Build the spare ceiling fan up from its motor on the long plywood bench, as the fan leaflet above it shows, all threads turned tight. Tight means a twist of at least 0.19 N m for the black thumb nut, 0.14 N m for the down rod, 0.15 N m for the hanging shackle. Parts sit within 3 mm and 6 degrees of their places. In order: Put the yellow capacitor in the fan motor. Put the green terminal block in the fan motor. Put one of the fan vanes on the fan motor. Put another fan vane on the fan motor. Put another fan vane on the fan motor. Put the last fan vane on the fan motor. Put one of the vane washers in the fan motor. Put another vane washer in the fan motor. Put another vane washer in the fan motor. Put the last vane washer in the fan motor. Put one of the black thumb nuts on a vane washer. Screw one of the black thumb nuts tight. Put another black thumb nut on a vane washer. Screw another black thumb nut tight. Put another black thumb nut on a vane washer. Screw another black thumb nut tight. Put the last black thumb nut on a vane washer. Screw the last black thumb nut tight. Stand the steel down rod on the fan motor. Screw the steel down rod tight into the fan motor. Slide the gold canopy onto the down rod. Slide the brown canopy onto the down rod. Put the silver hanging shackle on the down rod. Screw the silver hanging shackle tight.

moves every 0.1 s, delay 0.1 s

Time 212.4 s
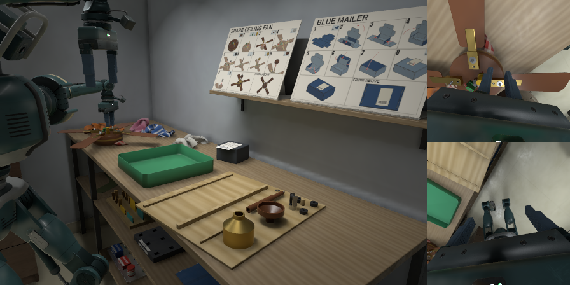C515 R432517436500600501486501401110e375475390 L368591653500600500461500408026e317542599

B513491471
B505497486
B506498486
B514495472
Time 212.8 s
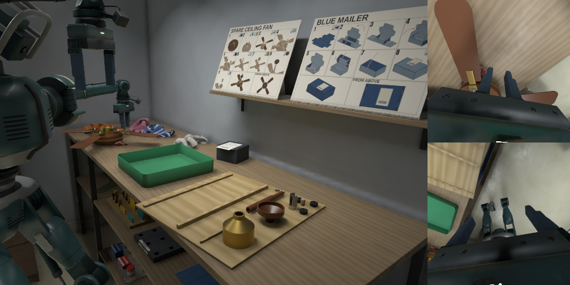C515 R432516428501600501479501402110e373475385 L383591648500600500455500411026e329542597

B524491453
B531489440
B533488436
B531488440
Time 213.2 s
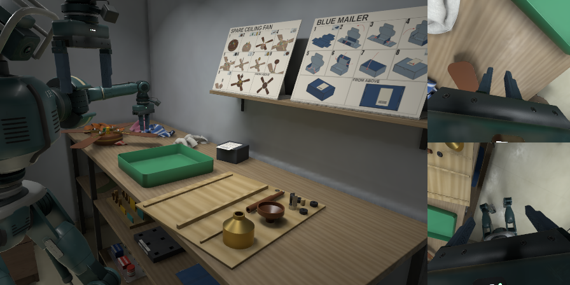C515 R435517409500600501466501406110e370475377 L415591634500600500443500418026e350543592

B525490450
B517494465
B508498483
B506499488
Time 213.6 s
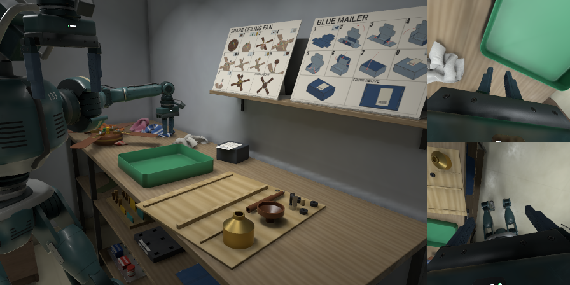C515 R434517391500600501454501411110e365475367 L444591616499600500433500426026e377542583

B513499477
B523499458
B532498443
B536498436
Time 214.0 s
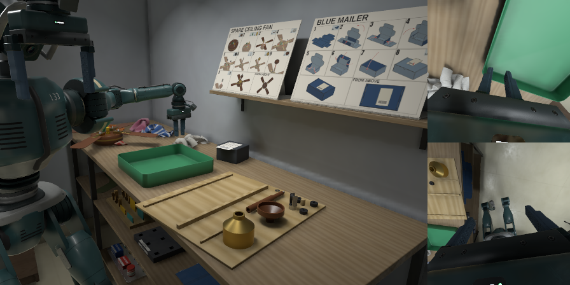C515 R433517379501600501444501417110e361475361 L468591601500600500425500434026e399543575

B535497438
B530498446
B522498460
B512500478
